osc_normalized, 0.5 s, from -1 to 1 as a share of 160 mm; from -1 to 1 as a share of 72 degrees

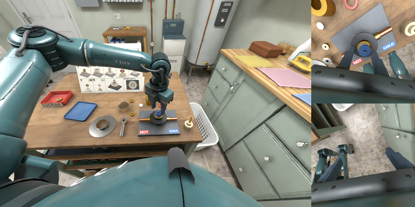R 311 -439 255, 0 0 -100, 0 -100 0, 110. L 422 56 108, -1 1 -100, -54 -84 0, 45. Base. Head 10 46. Camera 109 13 469, 69 12 -72, 17 -99 0

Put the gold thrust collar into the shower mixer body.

[0.000, 0.000, 0.000, 0.000, 0.000, 0.000, -1.00, 0.338, 0.488, 0.032, 0.000, 0.000, 0.000, 0.19, 0.000, 0.000, 0.000, 0.000, 0.000]
